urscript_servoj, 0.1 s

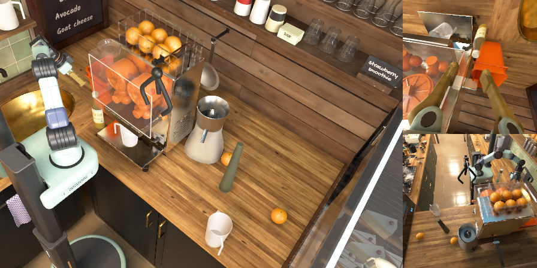R joints -61 39 72 -32 70 84, 333 271 1258, 45 -20 -87, 23 97 -11, 46. Torso joints 985. Camera -301 -710 2264, 57 32 -76, 61 -78 13
servoj([-1.0726, 0.6796, 1.2504, -0.5509, 1.2224, 1.4694])
rq_move(137)
set_torso([0.985])

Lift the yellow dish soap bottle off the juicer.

servoj([-1.0659, 0.7998, 1.1529, -0.5424, 1.2123, 1.6340])
